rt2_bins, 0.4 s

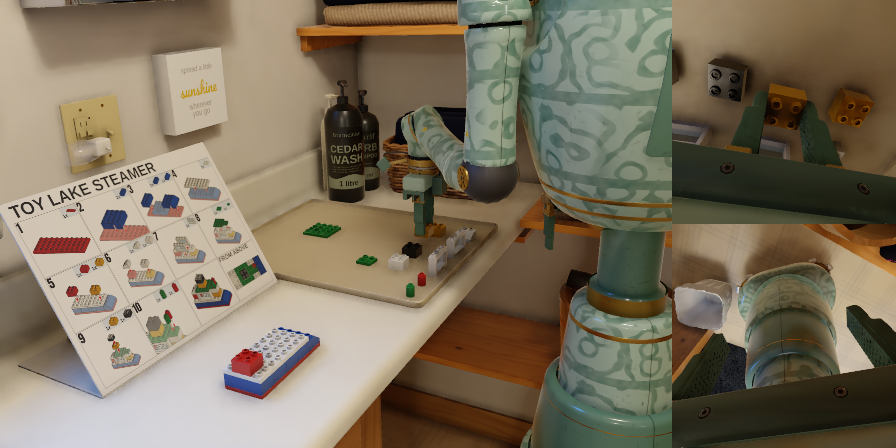R 251 -35 14, 0 0 -100, 0 -100 0, 110. L 317 271 49, 1 0 -100, 80 -60 1, 30. Base. Camera -943 589 522, 94 -10 -34, -12 -99 -5

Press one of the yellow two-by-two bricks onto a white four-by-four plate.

0 128 128 128 128 128 128 0 76 170 144 128 128 130 207 128 128 128
